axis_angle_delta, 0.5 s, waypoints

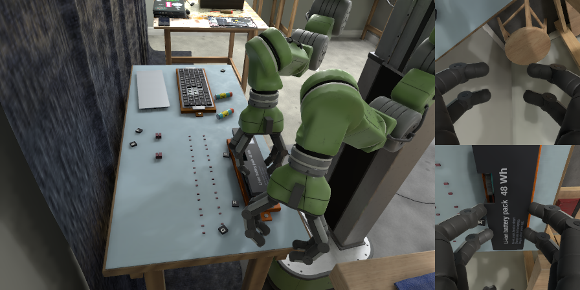R 450 189 66, 2 22 -97, -99 11 0, 48, tips 18 -32 146, 18 32 146, -18 27 146, -18 -28 146. L 501 405 87, 26 29 -92, -75 67 0, 40, tips 18 28 131, 18 -28 131, -18 -28 131, -18 28 130. Base. Camera 697 626 522, -25 -73 -63, -96 27 7

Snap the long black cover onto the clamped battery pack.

right position: -0.1 0.1 -1.5; rotation: 0.47 -0.20 0.86 1.1; gripper: 3.3; thumb: 0.0 2.3 -0.7; index: 0.0 -3.5 -1.3; middle: 0.0 -2.9 -1.1; ring: 0.0 3.0 -1.1
left position: 0.0 0.0 0.0; gripper: 4.1; thumb: 0.0 0.0 0.0; index: 0.0 0.0 0.0; middle: 0.0 0.0 0.0; ring: 0.0 0.0 0.0
base: 0.0 0.0 0.0
